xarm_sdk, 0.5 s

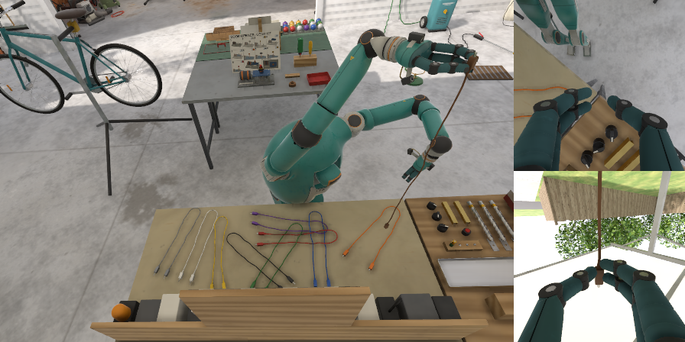R 483 -25 1710, 100 1 9, -1 100 1, 5, tips 0 -12 145, 12 9 146, -12 11 147. L 370 311 994, -22 -5 -97, -2 100 -5, 22, tips 0 20 145, 12 -19 146, -12 -19 146. Base. Camera 697 -688 2038, -59 33 -74, 58 81 -10
right.set_servo_cartesian([482.8, -24.9, 1710.4, 5.2, 84.8, 5.8])
right.set_gripper_position(34)
right.move_thumb(0.0, -11.9, 144.7)
right.move_index(11.5, 9.0, 146.3)
right.move_middle(-11.5, 11.4, 146.7)
left.set_servo_cartesian([370.4, 311.5, 994.4, -177.0, -12.6, -179.7])
left.set_gripper_position(147)
left.move_thumb(0.0, 20.1, 145.2)
left.move_index(11.5, -18.8, 146.2)
left.move_middle(-11.5, -18.8, 146.2)
base.move(0.0, 0.0, 0.0)

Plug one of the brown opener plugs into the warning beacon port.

right.set_servo_cartesian([482.8, -25.0, 1710.4, 5.2, 84.8, 5.8])
right.set_gripper_position(0)
right.move_thumb(0.0, 7.2, 135.1)
right.move_index(11.5, -5.8, 139.3)
right.move_middle(-11.5, -5.5, 138.9)
left.move_thumb(0.0, 20.2, 145.1)
left.move_index(11.5, -19.0, 146.3)
left.move_middle(-11.5, -19.0, 146.3)
base.move(-0.1, 0.0, 0.0)
